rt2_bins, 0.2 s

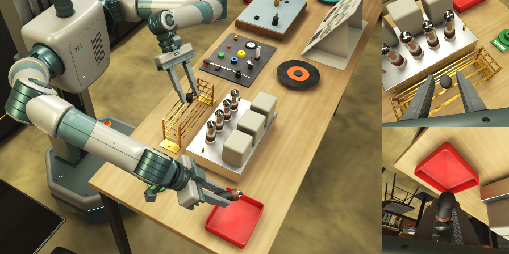R 845 -359 142, 54 42 -73, -62 79 0, 28. L 581 -43 135, 53 -26 -81, -45 -90 0, 44. Base. Camera 1019 -884 1048, -30 59 -75, 89 46 0

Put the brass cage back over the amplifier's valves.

0 128 128 128 128 128 128 255 128 128 128 129 126 128 246 128 128 128
